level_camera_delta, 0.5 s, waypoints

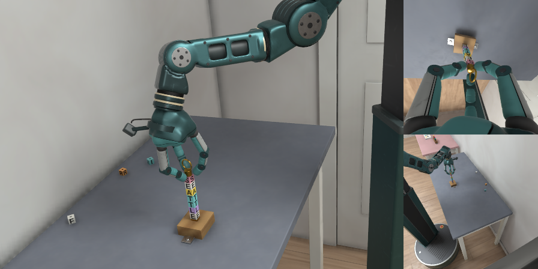R -91 488 850, 15 98 15, 65 -21 73, 19, tips 0 -19 152, 15 9 152, -16 9 152. Camera 644, -5 43 90, 99 12 0

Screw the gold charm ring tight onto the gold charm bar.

R501500502476395506508t500497500i505503500m496502500
